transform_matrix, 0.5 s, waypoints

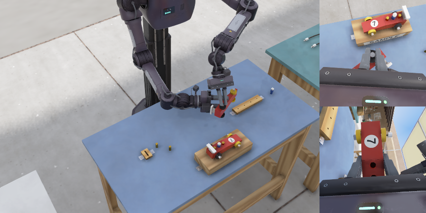R 628 21 133, 50 87 1, 0 -1 100, 44. L 667 -24 187, 61 -14 -78, -21 -98 0, 10. Base. Camera 1576 -771 1396, -62 29 -73, 44 90 -3
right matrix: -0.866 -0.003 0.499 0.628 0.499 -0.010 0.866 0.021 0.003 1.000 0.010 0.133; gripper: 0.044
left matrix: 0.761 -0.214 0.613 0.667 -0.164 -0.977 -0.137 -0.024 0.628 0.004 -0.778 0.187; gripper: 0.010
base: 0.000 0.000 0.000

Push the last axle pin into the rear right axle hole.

right matrix: -0.865 0.000 0.501 0.628 0.501 0.001 0.865 0.019 -0.001 1.000 -0.001 0.130; gripper: 0.034
left matrix: 0.768 -0.214 0.604 0.665 -0.166 -0.977 -0.134 -0.024 0.619 0.003 -0.786 0.185; gripper: 0.026
